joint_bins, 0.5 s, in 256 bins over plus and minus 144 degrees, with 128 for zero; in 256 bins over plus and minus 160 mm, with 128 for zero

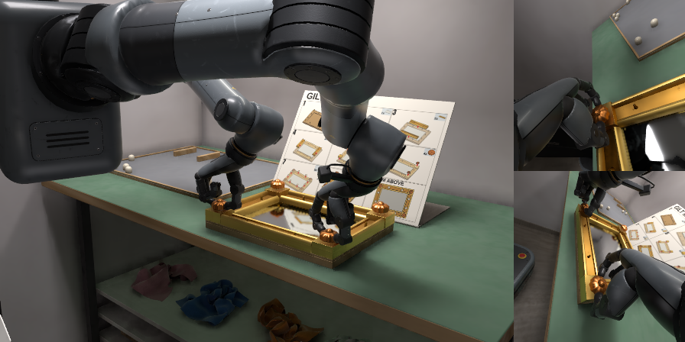R joints 64 88 -83 120 115 -36 -46, 474 -215 48, -1 1 -100, 27 96 1, 15, tips 15 25 108, 26 69 108, 6 44 64, -13 42 57. L joints 85 32 -92 111 105 -101 -143, 385 46 47, 0 1 -100, 53 -85 -1, 16, tips 16 -24 108, 26 -69 108, 6 -45 63, -13 -42 57. Torso joints 625. Base. Camera -112 -860 393, 53 81 -25, 84 -55 1

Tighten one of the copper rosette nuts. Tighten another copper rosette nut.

128 128 128 128 128 128 128 2 128 128 128 128 128 128 128 128 128 128 128 128 128 128 128 128 128 128 128 3 128 128 128 128 128 128 128 128 128 128 128 128 126 128 128 128
